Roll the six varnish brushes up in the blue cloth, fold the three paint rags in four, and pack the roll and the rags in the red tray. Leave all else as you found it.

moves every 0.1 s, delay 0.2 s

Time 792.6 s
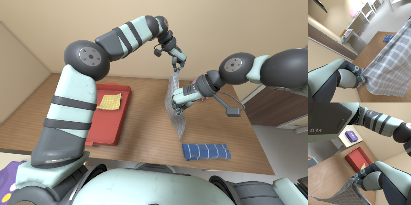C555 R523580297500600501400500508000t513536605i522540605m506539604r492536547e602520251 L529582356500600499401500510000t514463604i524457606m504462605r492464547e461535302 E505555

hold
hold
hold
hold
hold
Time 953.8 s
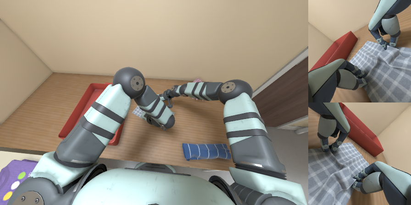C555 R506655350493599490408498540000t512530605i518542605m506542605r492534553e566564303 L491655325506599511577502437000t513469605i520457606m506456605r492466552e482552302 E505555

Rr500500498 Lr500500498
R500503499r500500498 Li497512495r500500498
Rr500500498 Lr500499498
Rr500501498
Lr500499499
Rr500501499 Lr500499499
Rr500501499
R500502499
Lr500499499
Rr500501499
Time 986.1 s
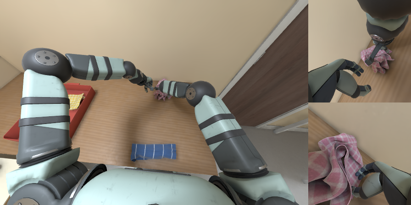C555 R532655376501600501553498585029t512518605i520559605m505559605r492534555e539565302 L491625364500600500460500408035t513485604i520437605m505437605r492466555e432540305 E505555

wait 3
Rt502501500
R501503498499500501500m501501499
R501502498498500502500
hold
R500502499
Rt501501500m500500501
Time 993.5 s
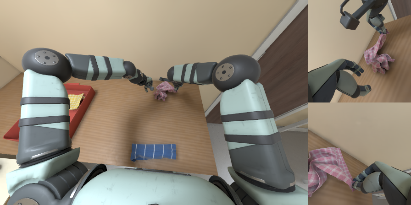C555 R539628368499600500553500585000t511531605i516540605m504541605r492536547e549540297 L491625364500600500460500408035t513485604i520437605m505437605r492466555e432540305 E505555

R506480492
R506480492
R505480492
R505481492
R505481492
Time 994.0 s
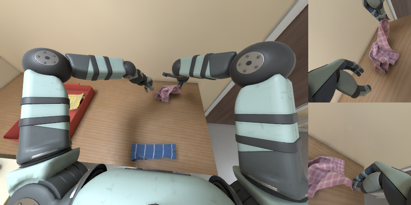C555 R542617365499600500553500585000t511531605i516540605m504541605r492536547e553531292 L491625364500600500460500408035t513485604i520437605m505437605r492466555e432540305 E505555

R504482492
R504483493
R504483493
R503483493
R503484493
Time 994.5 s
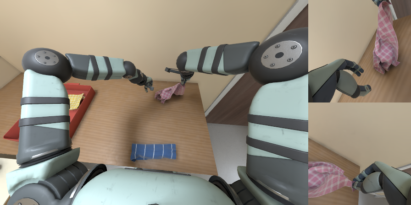C555 R544607361499600500553500585000t511531605i516540605m504541605r492536547e555524287 L491625364500600500460500408035t513485604i520437605m505437605r492466555e432540305 E505555

R503485493
R503486493
R503487494
R502492496
hold
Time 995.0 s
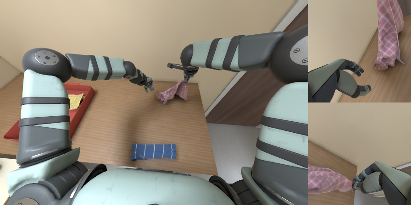C555 R546599358499600500553500585000t511531605i516540605m504541605r492536547e557518282 L491625364500600500460500408035t513485604i520437605m505437605r492466555e432540305 E505555

hold
hold
hold
hold
hold
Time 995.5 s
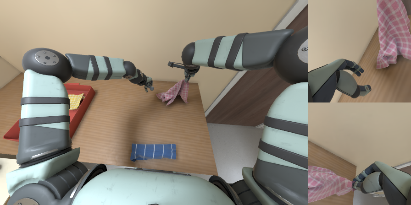C555 R546598358499600500553501585000t511531605i516540605m504541605r492536547e558517280 L491625364500600500460500408035t513485604i520437605m505437605r492466555e432540305 E505555

hold
hold
hold
hold
hold
hold
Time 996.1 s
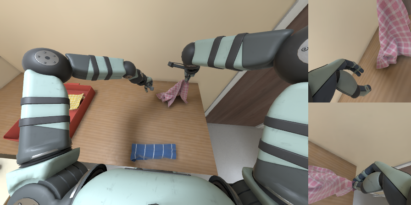C555 R546598358499600500553501585000t511531605i516540605m504541605r492536547e558517280 L491625364500600500460500408035t513485604i520437605m505437605r492466555e432540305 E505555

hold
R499492498500498500500 L499499498500501500500
R497485497500495499500 L498498498500502500500
R497482496500494499500 L497497497500503500500
R497482495500495500500 L497497497500504500500
R497481495500495500500 L497497498500504500500
R497482495500494500500 L497497498501504500500
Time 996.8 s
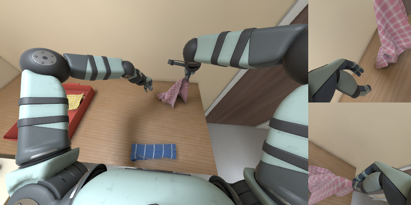C555 R545593357500600500548500588000t510531605i516540605m504541605r492536547e558515278 L490624364500600500458500409035t513485604i520437605m505437605r492466555e431540304 E505555

R496482496500493500500 L497497497501504500500
R496481495500493500500 L497497497500504501500
R496482494500494500500 L497497496500504501500
R496482494500493500500 L497497496500504500500
R495483494500492500500 L496497496499505499500
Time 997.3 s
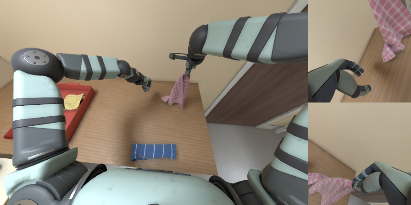C555 R543583355500600499538500593000t510531605i516540605m504541605r492536547e560511272 L488623363500600500451500413035t513485604i520437605m505437605r492466555e428539303 E505555

R495483494500490500500 L496497496499506499500
R495484492499488500500 L496496496499507499500
R495484492499486500500e512498493 L497495496499508498500
R495484491499485500500e512499494 L497495496498509498500
R494484490499485500500 L496496495498509498500
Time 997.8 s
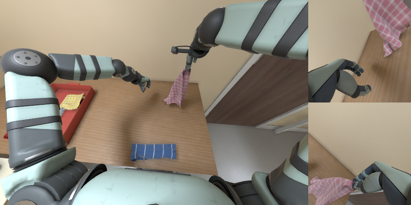C555 R540574352501600499521501598000t510531605i516540605m504541605r492536547e563507266 L486622361501600499442500419035t513485604i520437605m505437605r492466555e424539301 E505555

R493485490498485500500 L496496494498508498500
R493485490498485500500 L496495494498508498500
R494486489499485500500 L496495495498509498500
R494487489499484500500 L497496495498509498500
R494488489498484500500 L497496494498509498500
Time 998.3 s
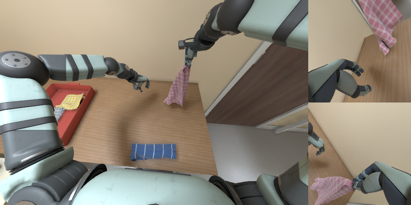C555 R537566348501600496492504600000t510531605i516540605m504541605r492536547e569506261 L484619359504600495429499429035t513485604i520437605m505437605r492466555e419539300 E505555

R494489490498485500500 L498496494498509498500
R494491490498484500500 L498496495497509498500
R495493491498484500500 L499496496497509498500
R495495491499484500500 L500496496497509498500
R495496492499485499500 L500497496497508499500
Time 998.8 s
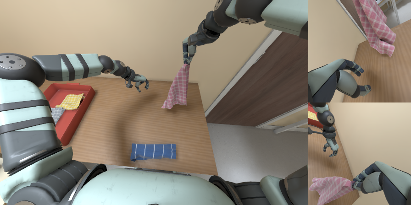C555 R533560342503600494463507593000t510531605i516540605m504541605r492536547e573505258 L483617356507599489418499443035t513485604i520437605m505437605r492466555e416540299 E505555

R495495492499485498500 L500497496497508499500
R495495492499485499500 L500497496498508499500
R495496491499485499500 L500497496497508499500
R496496492499485499500 L500497496497509499500
R496496493499485499500 L501497497497508500500
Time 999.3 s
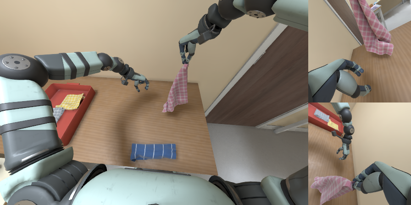C555 R530558339507600493438510578000t510531605i516539604m504541605r492536547e575506258 L483616355507598483410499457035t513485604i520437605m505437605r492466555e417541300 E505555

R496497493499485499500 L501498497497508500500
R496497492499486499500 L501498496497508499500
R496497493499486499500 L500498497498507499500
R496497493499486499500 L500497497498507499500
R496498493499487499500 L501498497497507499500
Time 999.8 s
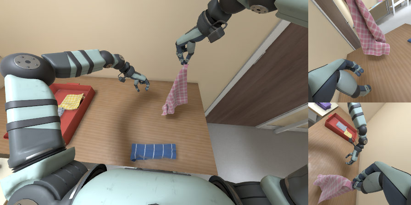C555 R528556335511599494419512557000t509531605i516539604m504541605r492536547e575506259 L483615353505597476404498472035t513485604i520437605m505437605r492466555e421542302 E505555

R497498494499487499500 L501498497497507499500
R497498494499488499500 L501498497498507499500
R497499494500488499500 L501498497498507500500
R497499495500488499500 L501498497498507500500
R498499495499489499500 L501499498498506499500
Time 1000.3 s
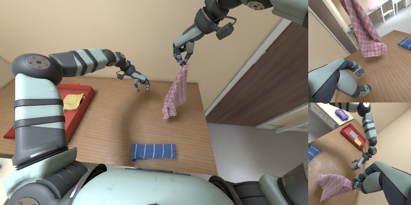C555 R526555332514599495407515534000t509531605i516539604m504541605r492536547e573507261 L483614352503596471401499485035t513485604i520437605m505437605r492466555e424543304 E505555

R498499495499489499500 L502499498498506499500
R498499495499490499500 L501499498498505500500
R498499496500491499500 L501499498498505500500
R499499497500494499500
hold
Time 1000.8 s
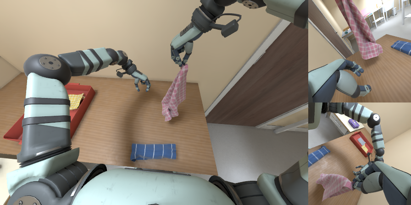C555 R524555330517599497402517514000t509531605i516539604m504541605r492536547e571507263 L483613351500594467400499497035t513485604i520437605m505437605r492466555e429544306 E505555

hold
hold
hold
hold
hold
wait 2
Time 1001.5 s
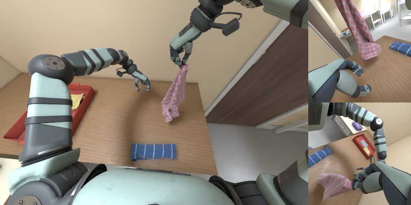C555 R524555330518598498402518508000t509531605i516539604m504541605r492536547e571507263 L484613351500594466400500500035t513485604i520437605m505437605r492466555e430545306 E505555

hold
hold
hold
hold
hold
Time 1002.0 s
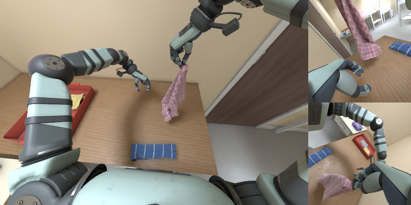C555 R524555330518598498402518508000t509531605i516539604m504541605r492536547e571507263 L484613351500594466400500499035t513485604i520437605m505437605r492466555e430545306 E505555

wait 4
R498500496501497501500 L501499498500502500500
R496500495501493502500 L501499497500503500500
R496500495501491502500 L500499496500503500500
R497500495501491502500 L500499497500503500500
R496500494501491502500 L500500497500504500500
R495500494501490502500 L500500497500504500500
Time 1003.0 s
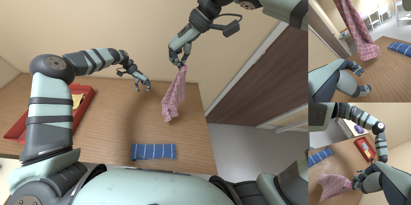C555 R523555329516599501401516500000t509531605i516539604m504541605r492536547e571508264 L484613350499594466400500503035t513485604i520437605m505437605r492466555e430545306 E505555

R495500494501490502500 L500499496499504500500
R496500494502489502500 L500499496499504500500
R496501493502489502500 L500500496500504500500
R495501493501489502500 L500500496500504500500
R495500493501488502500 L500499496500504500500
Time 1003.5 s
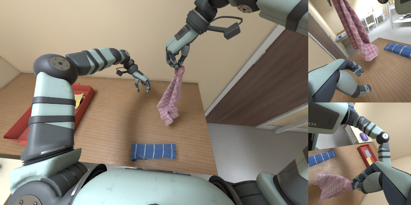C555 R520555327511599506402512482000t509531605i516538604m504541605r492536547e573509265 L483613349496594465401500510035t513485604i520437605m505437605r492466555e432545307 E505555

R495500493502488502500 L500499496500505500500
R495501493502488502500 L500499496500505500500
R495501493501488503500 L500499496500505500500
R496500493501488503500 L501499495499504500500
R496500494500488502500 L501500495499504500500
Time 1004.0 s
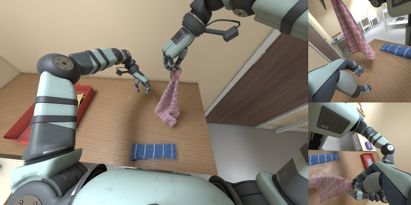C555 R517556324506599511409510461000t509531605i516538604m504541605r492536547e573510266 L483613348493594465402500519035t513485604i520437605m505437605r492466555e434545307 E505555

R496500494500487502500 L502500495500504500500
R496501494500487502500 L502500496500504500500
R496501493500488502500 L502499496500504500500
R496500493500488503500 L503499495500504500500
R496500493500488503500 L504499494500504500500
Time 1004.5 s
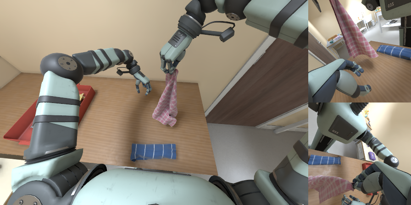C555 R514556321498599512420506440000t508531605i516538604m504541605r492536547e573512270 L484613346491593465404500527035t513485604i520437605m505437605r492466555e437545308 E505555

R496500494500488502500 L504499495500504501500
R496500494500489502500 L504499496500504501500
R497501494500489502500 L505499496500504500500
R497500494500490502500 L505500495499504500500
R497500495500490502500 L505500495499503500500
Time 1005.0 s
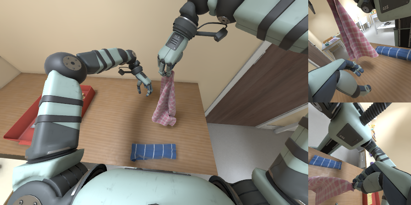C555 R511557318491599511435502424000t508531605i516538604m504542605r492536547e572514273 L486613344487593466406500534035t513485604i520437605m505437605r492466555e440545308 E505555

R498500495500490502500 L504499495500503500500
R498500495500491502500 L504499495500503500500
R498500495500492501500 L504499496500503500500
R498500495500493501500 L504500496500503500500
R499500497500495501500
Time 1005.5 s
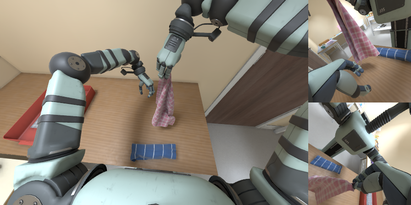C555 R510557316486599508451500413000t508531605i516537604m504542605r492536547e571516276 L488613342485593466408500540035t513485604i520437605m505437605r492466555e442545308 E505555

R499500498
hold
hold
hold
hold
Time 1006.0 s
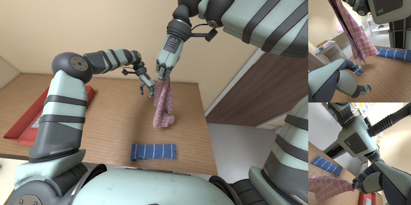C555 R509557315484598507458500409000t508531605i516537604m504542605r492536547e571517278 L489613342484593466410500543035t513485604i520437605m505437605r492466555e443545308 E505555

hold
hold
hold
hold
hold
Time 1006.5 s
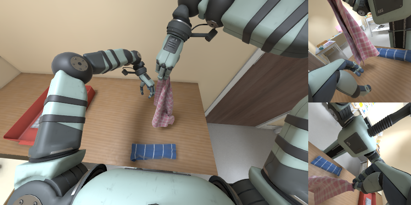C555 R509557315484598507458500409000t508531605i516537604m504542605r492536547e571517278 L489613342484593466410500543035t513485604i520437605m505437605r492466555e443545308 E505555

hold
hold
R500499499501500499500 L498499499498496500500t500497500i500503500m500502500
R500499499501501498500 L496499500496492500500t500498500i500501500m500500501
R500500498501501498500 L495500500496490500500t500493499i500503499m500503499
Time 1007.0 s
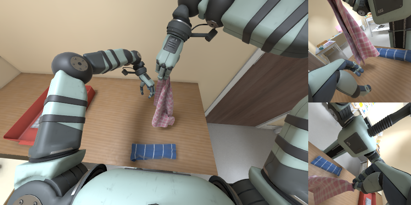C555 R509557315484598507458500409000t508531605i516537604m504542605r492536547e571517278 L489613342484593466410500543035t513485604i520437605m505437605r492466555e443545308 E505555

R500500498501501498500 L495500500496489500500t500499500i500502500m500501500
R500499499501501498500 L495500499495489500500t500498500m500502500
R500499499501502498500 L495500499495488501500t501492498i499504499m500504499r500500499
R501499499501502498500 L496500500495488501500t500499500i500501500m500502500r500500501
R501499498501501497500 L496500500495487500500t500495499i500503499m500503499r499500500
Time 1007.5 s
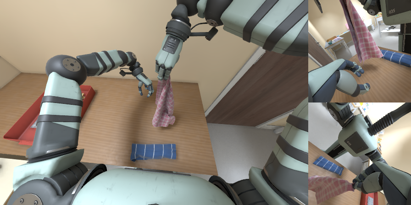C555 R509557315488599509456503410000t508531605i516537604m504542605r492536547e569516277 L487613342491589456403503525028t513480604i520441605m505440605r492466555e437547308 E505555

R500499499501501497500 L496500500494487500500t499504501i500499501m500499501r500500501
R499499499501501497500 L495500500494486500500
R500500499501501497500 L496500499494486501500
R501500498501502497500 L497500499494486501500
R501500498501502497500 L498500499494486500500
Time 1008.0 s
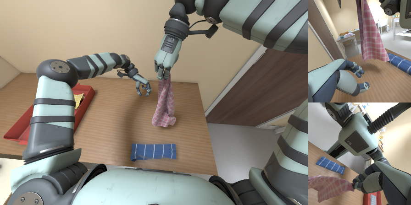C555 R509557315493599511454506412000t508531605i516537604m504542605r492536547e567514275 L485614342503584446400503500024t513478604i520442605m505442605r492466556e428550307 E505555

R501499499501501498500 L498500499494485500500
R501499499501501498500 L498500500494485499500
R501499499501502497500 L498501499494485498500e481514495
R501500499501502496500 L499501498494485497500
R500500499501502497500 L499500498495485496500
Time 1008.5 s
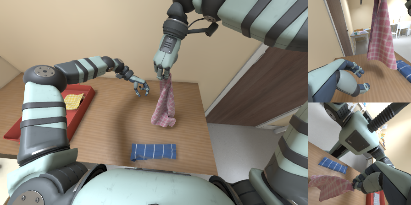C555 R510557315498599513452510413000t508531605i516537604m504542605r492536547e565513274 L484614343519577439404501472026t512480604i520442606m505441605r492466556e419553305 E505555

R500499499501502497500 L500500497495486496500
R501499499501501497500 L500500497495486496500
R502500499501501497500 L500500497496486496500
R502500499501502497500 L501500496496486496500
R501499498500502497500 L502501496495487497500
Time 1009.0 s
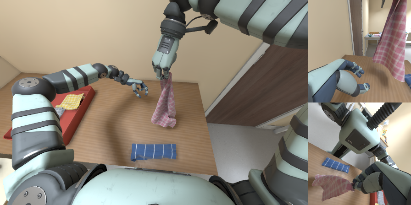C555 R510557316505599514450515415000t508531605i516537604m504542605r492536547e562511273 L484614342541569440416503446026t512480604i520442606m505441605r492466556e407560300 E505555

R501499498500501498500 L502501496496487497500
R501500499501501498500 L502501496496487497500
R501500499501502497500 L502500496496488496500
L502500496496489496500e490511491
R502499499501501498500 L503500496497489497500e491511491
